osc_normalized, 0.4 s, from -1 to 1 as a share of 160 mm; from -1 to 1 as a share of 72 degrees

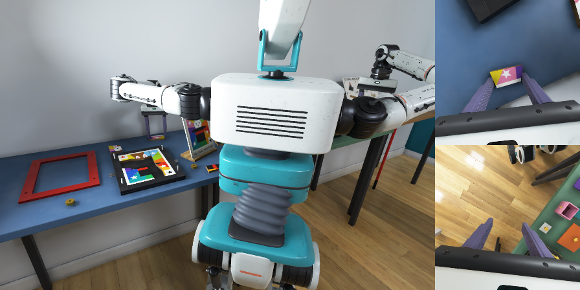R 450 -400 1029, 0 0 -100, 43 90 0, 74. L 429 580 838, 0 0 -100, -38 93 0, 73. Base. Camera -632 0 1323, 89 20 -42, 24 -97 3

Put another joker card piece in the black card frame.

[0.000, 0.000, 0.000, 0.000, 0.000, 0.000, -0.16, 0.001, 0.001, 0.079, 0.000, 0.000, 0.000, -0.06, 0.000, 0.000, 0.000]
